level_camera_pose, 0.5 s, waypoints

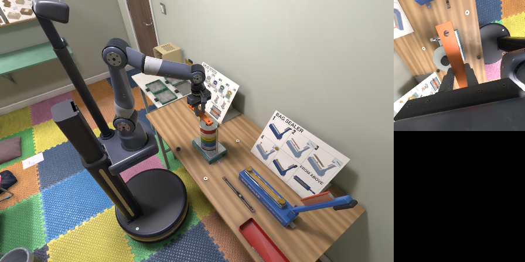R -28 706 809, 0 100 0, -83 0 -56, 27. Base. Camera 1051, -5 72 69, 100 6 0
R493676452500600500417500444027 B500500500

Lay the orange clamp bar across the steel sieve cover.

R502681458500600500416500445015
